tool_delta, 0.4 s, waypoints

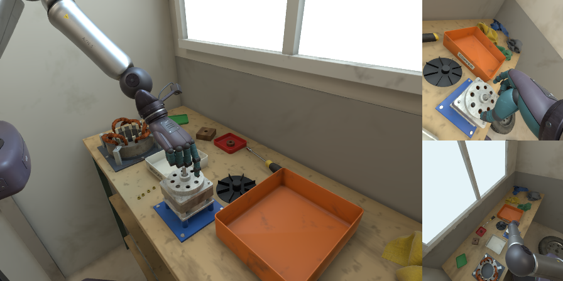R -93 374 500, 0 100 -2, 77 -1 -63, 54, tips 15 0 124, 15 95 125, 6 44 75, -10 40 66, -22 39 59. Base. Camera 1360, -3 51 86, 100 5 0

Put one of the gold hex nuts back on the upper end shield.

R465415469501500501474t501517483i501480483m500500500r500500499l500500500
